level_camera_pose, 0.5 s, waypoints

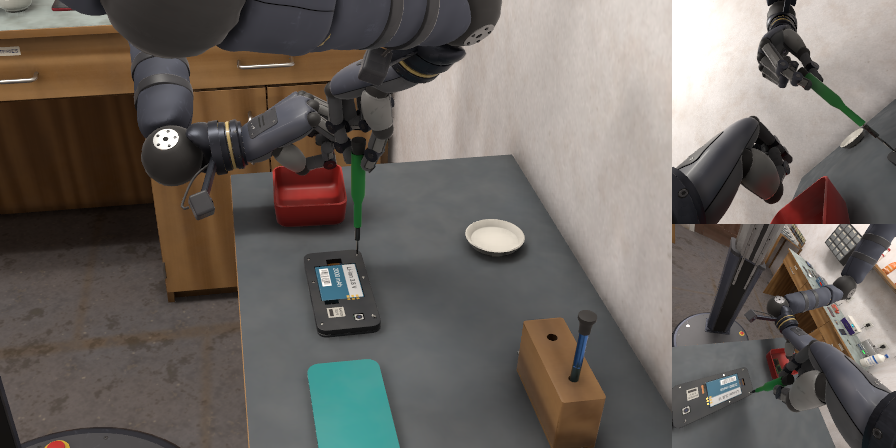R 24 468 831, 2 100 5, -76 -2 64, 1, tips 15 37 124, 16 62 125, 7 45 63, -10 43 56, -22 42 51. L 20 528 946, 85 49 20, -51 86 5, 0, tips 21 -44 81, 17 -48 124, 6 -44 74, -10 -40 66, -23 -38 60. Base. Camera 1489, 0 56 83, 100 1 0
R506617458502600505424498564001t500500500i500500500m500500500r500500500l500500500 L505632487585549520449586505000t500500500i500500500m500500500r500500500l500500500 B500500500

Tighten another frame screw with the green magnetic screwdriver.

R506618457504600503464498593000t503519493i503482493r500499500l501499501 Li500500501m500500501
